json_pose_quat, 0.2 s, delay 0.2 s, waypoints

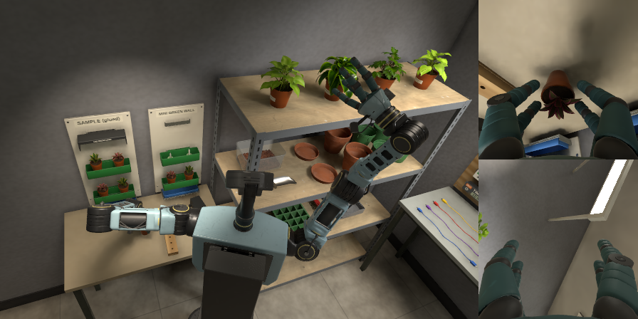R 168 -192 1059, 53 78 32, -65 13 75, 112, tips 19 -66 131, 19 66 131, -19 66 131, -19 -66 131. L 280 494 55, 25 -4 -97, 15 99 -1, 53, tips 19 35 131, 19 -35 131, -19 -35 131, -19 35 131. Base. Camera -650 2 1421, 75 5 -66, 16 -98 11
{"right": {"position": [0.168, -0.192, 1.059], "rotation": [0.478, -0.018, 0.581, 0.659], "gripper": 0.112, "thumb": [0.019, -0.066, 0.131], "index": [0.019, 0.066, 0.131], "middle": [-0.019, 0.066, 0.131], "ring": [-0.019, -0.066, 0.131]}, "left": {"position": [0.280, 0.494, 0.055], "rotation": [0.129, 0.075, 0.989, -0.013], "gripper": 0.053, "thumb": [0.019, 0.035, 0.131], "index": [0.019, -0.035, 0.131], "middle": [-0.019, -0.035, 0.131], "ring": [-0.019, 0.035, 0.131]}, "base": [0.000, 0.000, 0.000]}

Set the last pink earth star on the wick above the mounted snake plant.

{"right": {"position": [0.167, -0.193, 1.059], "rotation": [0.479, -0.020, 0.586, 0.654]}, "left": {"position": [0.280, 0.494, 0.049], "rotation": [0.130, 0.075, 0.989, -0.011], "gripper": 0.044, "thumb": [0.019, 0.030, 0.131], "index": [0.019, -0.030, 0.131], "middle": [-0.019, -0.030, 0.131], "ring": [-0.019, 0.030, 0.131]}, "base": [0.000, 0.000, -0.001]}
